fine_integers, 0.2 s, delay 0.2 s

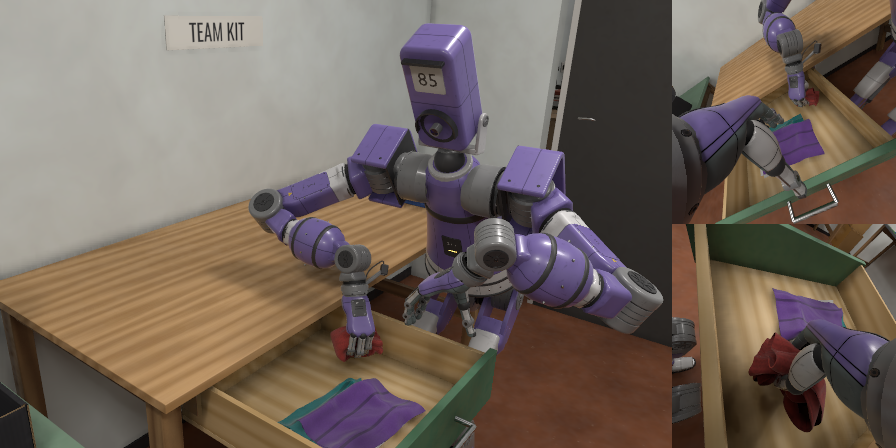R 301 -100 716, -16 -17 -97, 68 70 -23, 8, tips 14 31 124, 21 54 125, 3 54 126, -13 51 122. L 406 144 922, -9 6 -99, 2 100 6, 96, tips 15 12 123, 21 -104 125, 4 -106 126, -13 -106 121. Base. Camera 1351 531 1491, -78 -53 -35, -57 82 3
30057,-10027,71609,-11411,-28150,3350,796,1397,3108,12428,2079,5418,12513,347,5391,12552,-1319,5100,12217,40606,14450,92211,-278,-30528,-868,9600,1510,1210,12305,2102,-10390,12484,357,-10641,12565,-1286,-10643,12117,0,0,0

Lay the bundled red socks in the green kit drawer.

29707,-10167,70151,-11437,-28248,3075,0,1651,4584,12025,2025,4652,12233,385,5005,12388,-1266,4836,12113,40603,14449,92212,-277,-30528,-868,9600,1515,1199,12355,2099,-10488,12448,363,-10662,12562,-1280,-10664,12111,0,7,0
